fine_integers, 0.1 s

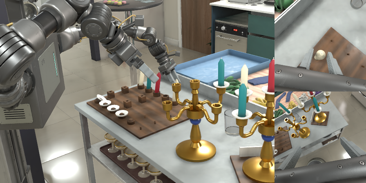R 498 -277 525, 55 30 -78, 39 -92 -8, 110. L 620 578 143, 44 -20 -88, -43 -90 -1, 38. Camera 542 -1300 889, -6 92 -39, 100 4 -7
49773,-27656,52491,-27361,-5199,-9333,11000,61952,57822,14343,28777,-6568,7432,3832

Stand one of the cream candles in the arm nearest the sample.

49730,-27680,52500,-27357,-5195,-9339,11000,62252,57617,12619,28778,-6568,7479,3832
